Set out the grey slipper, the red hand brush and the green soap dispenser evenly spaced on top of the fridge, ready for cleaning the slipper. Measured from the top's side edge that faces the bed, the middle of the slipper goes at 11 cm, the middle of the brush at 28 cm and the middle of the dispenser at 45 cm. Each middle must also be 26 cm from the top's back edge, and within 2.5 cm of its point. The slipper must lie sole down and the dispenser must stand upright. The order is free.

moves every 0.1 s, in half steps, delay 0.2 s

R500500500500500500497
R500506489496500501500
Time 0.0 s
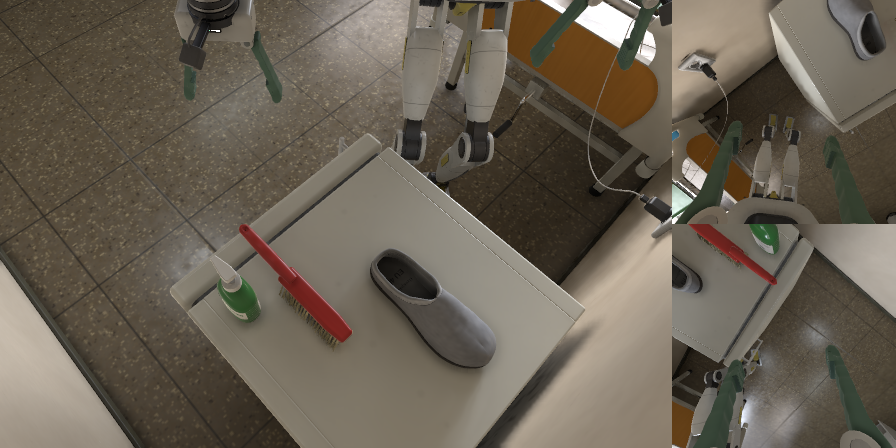C563 R464652384500600500400500502124e447555453 L601637391500600500400500502124e672547406

R500516470487500500493
R501530451481500500500
R498538434472500501494
R499544421468500501500
R501548413464502500495
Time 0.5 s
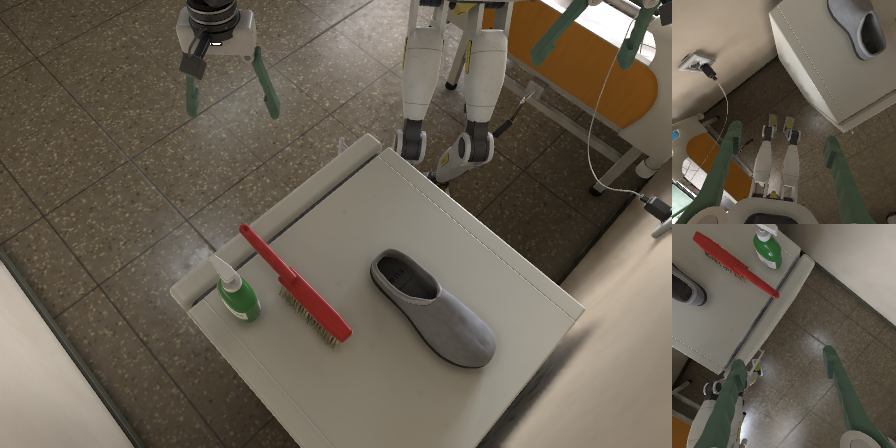C563 R464656377500599490400500501115e445558453 L601637392500600500400500501124e672547405

R500548411461502501500
R500548411460500500495
R500548411461500501500
R499546415463500502497
R500540423466500500500
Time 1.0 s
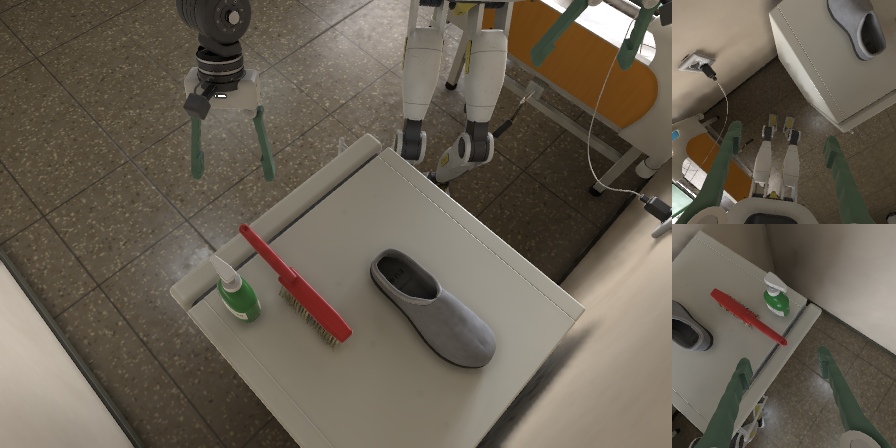C563 R464669354499591459400500502101e439569450 L601637391500600500400500501124e672547405

R499534432468500499500
R499528444475500499500
R499524455478500501500
R500514470485500501500
R500506487492500499497
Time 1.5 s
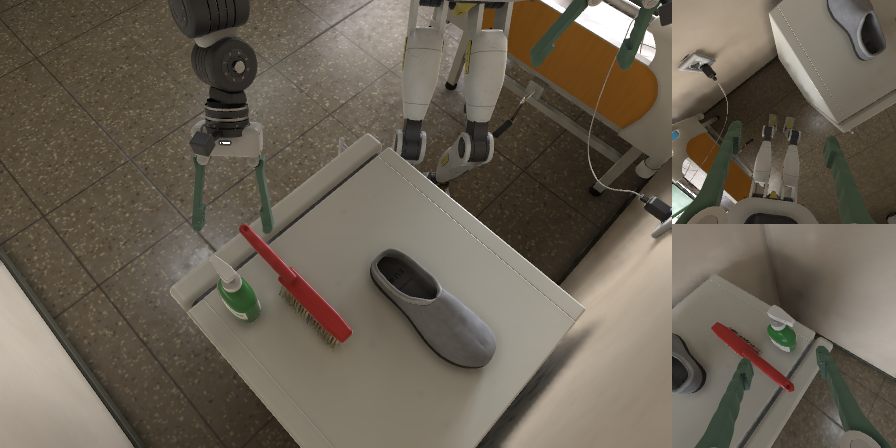C563 R464679335498578437400500503098e437580444 L601637391500600500400500501124e672547405

hold
hold
hold
hold
R501514485
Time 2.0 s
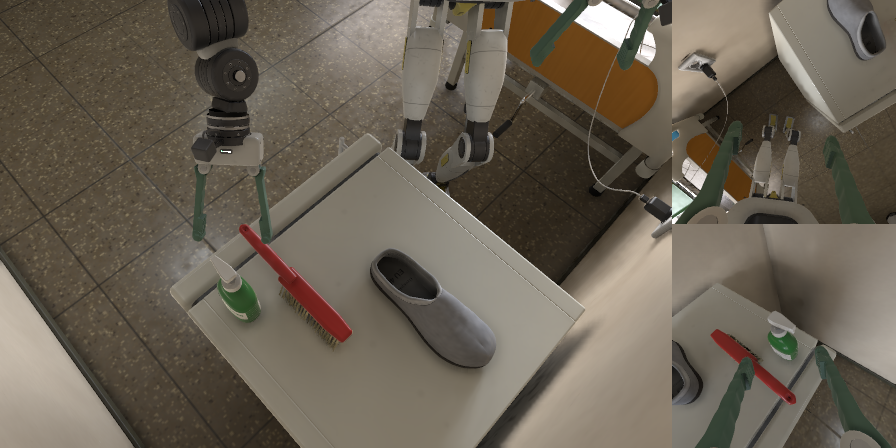C563 R464680333498574433400500503095e436583443 L601637392500600500400500501124e672547405

R499532472500498500500
R500548460
R499556451500496500500
R499556449
R500554453
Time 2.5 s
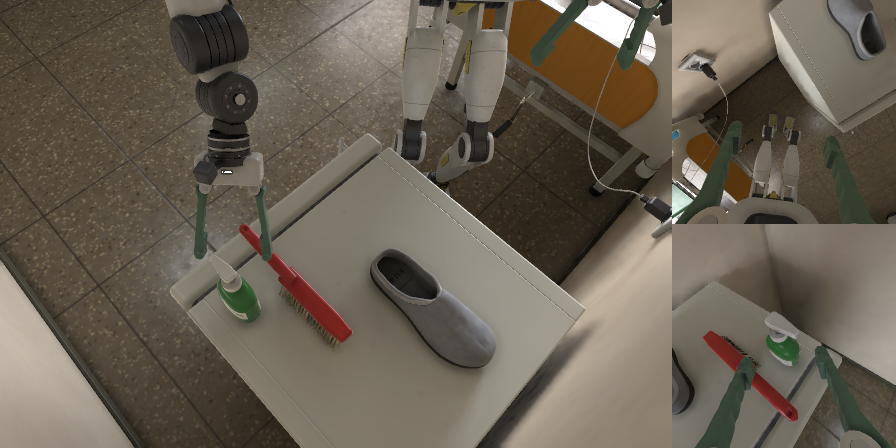C563 R464688326499574433400500502095e439585437 L601637392500600500400500501124e672547405

R500546460
R500536466500500500485
R501528475
R502520484
R501510492
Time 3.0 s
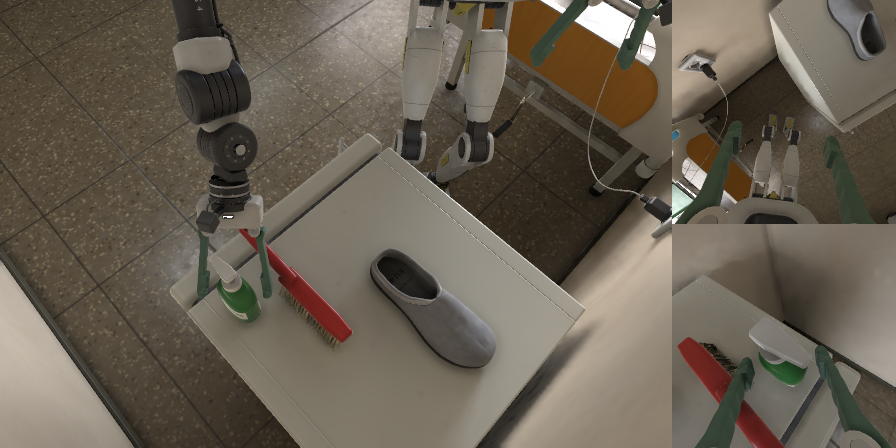C563 R464700315500575434400500500094e446592423 L601637391500600500400500501124e672547406

R499502497
hold
R500500500500500500460
R500500500500500500460
R500500500500500500460
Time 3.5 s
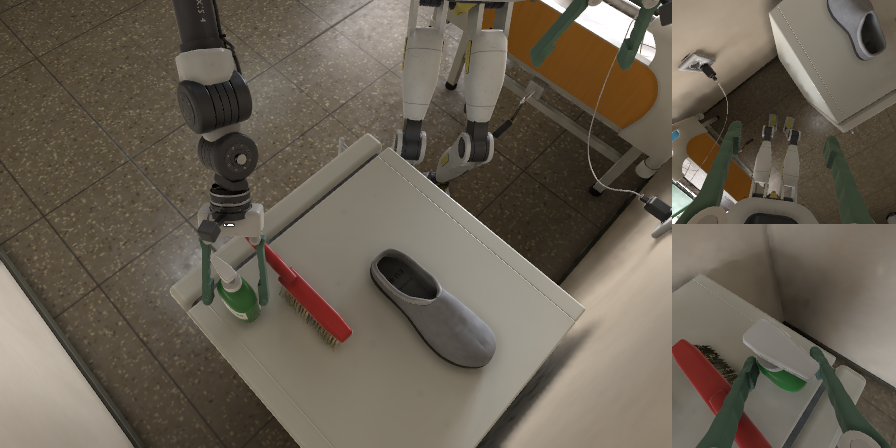C563 R464702313500575433400500500078e448593420 L601637392500600500400500501124e672547405

R500500500500500500490
R500500500500500500490
R500500500500500500490
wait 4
R500486500
R503468497
R519456483
